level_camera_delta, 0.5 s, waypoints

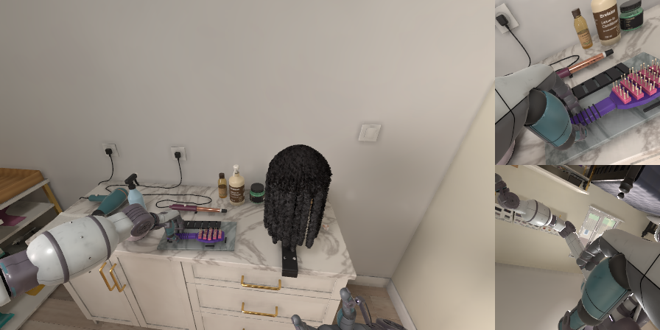R 163 497 251, -43 -90 7, -87 39 -31, 100, tips 21 -3 153, 30 118 155, 6 118 155. L -297 697 652, 17 98 6, -8 7 -99, 17, tips 22 -40 153, 28 -78 154, 6 -76 154. Base. Head 6 29. Camera 750, 0 48 88, 100 0 0

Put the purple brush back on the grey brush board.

R500500500t500500500i500500500m500499500 L499500499500503497485t505457479i501531486m501513495 B500500500
